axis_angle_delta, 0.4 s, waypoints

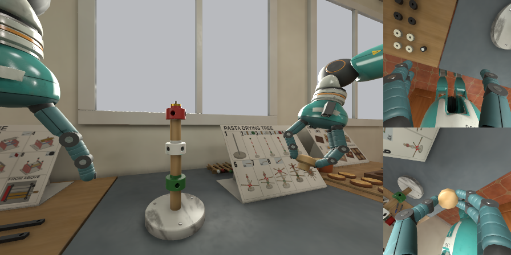R 315 -454 180, 15 38 -91, -86 -41 -31, 29, tips 0 -23 145, 12 23 146, -12 23 146. L 418 64 193, 0 0 -100, 0 -100 0, 126, tips 0 75 145, 12 -74 147, -12 -74 147. Base. Head -31 0. Camera 186 -46 255, 86 -51 0, -51 -86 0

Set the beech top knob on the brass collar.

right position: 6.3 6.5 5.9; rotation: -0.04 -0.47 0.88 41.5; gripper: 1.4; thumb: 0.0 2.3 -0.9; index: 0.0 -1.8 -0.6; middle: 0.0 -1.8 -0.6
left position: 0.0 0.0 -0.1; rotation: -0.06 0.99 0.08 0.1
base: 0.0 0.0 0.0
